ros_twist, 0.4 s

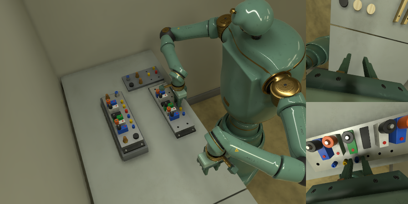R 388 -102 854, 0 0 -100, 11 -99 0, 26. L 424 367 982, 0 0 -100, 99 11 0, 36. Camera 722 759 1920, -15 -64 -75, -96 28 -5

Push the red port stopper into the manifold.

right_twist: {linear: {x: 0.008, y: -0.060, z: 0.065}, angular: {x: 0.00, y: 0.00, z: 0.00}}
right_gripper: {position: 0.026}
left_twist: {linear: {x: 0.000, y: 0.000, z: 0.000}, angular: {x: 0.00, y: 0.00, z: 0.00}}
left_gripper: {position: 0.036}
